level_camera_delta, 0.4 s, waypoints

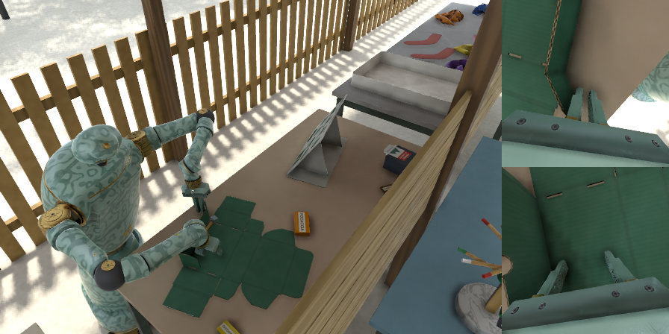R -189 1160 877, 13 92 36, 94 0 -35, 70. L -247 1149 1079, 13 96 -26, -93 20 30, 12. Base. Camera 1178, -2 65 76, 100 3 0

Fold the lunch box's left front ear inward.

R499516501499500501501 L551501503496497489531 B500500500
